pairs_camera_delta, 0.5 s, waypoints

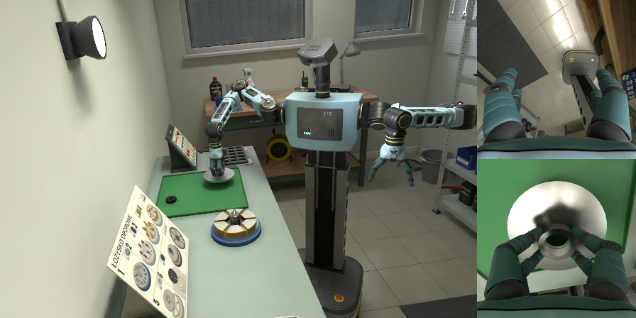R -101 62 1678, 8 92 39, 17 -40 90, 38, tips 19 -26 130, 19 29 131, -19 27 131, -19 -25 131. L 541 69 1184, 8 91 40, -91 -10 41, 112, tips 19 66 131, 19 -66 131, -19 -66 131, -19 66 131. Base. Camera 783, -8 -92 -40

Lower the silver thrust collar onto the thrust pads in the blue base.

R: position x=+34 y=+27 z=-196 rotation rx=+0.2 ry=+2.0 rz=+0.6 grip=-15 thumb thumb_x=-1 thumb_y=+25 thumb_z=-10 index index_x=+0 index_y=-40 index_z=-18 middle middle_x=+0 middle_y=-40 middle_z=-19 ring ring_x=+0 ring_y=+38 ring_z=-19 | L: position x=-1 y=+1 z=-1 rotation rx=+0.1 ry=+0.0 rz=+0.0 | base forward=+0 left=+0 turn_left=+0.0
